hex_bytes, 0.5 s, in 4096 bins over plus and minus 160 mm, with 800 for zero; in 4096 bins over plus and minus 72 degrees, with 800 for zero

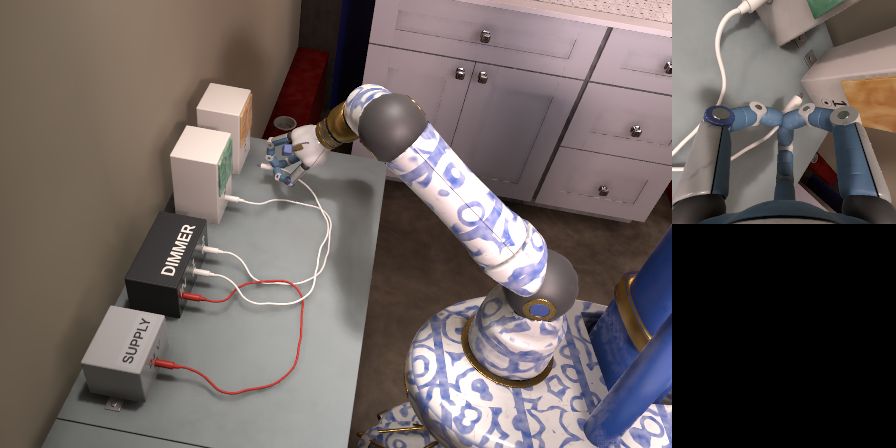R -39 855 1030, -66 74 15, -16 -32 93, 1, tips 0 -10 132, 5 3 130, -8 6 133. Base. Camera 904, 8 70 71, 99 -11 0

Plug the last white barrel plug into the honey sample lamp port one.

6F2A869A58048377E9FFF800800800800800800800800800800800800
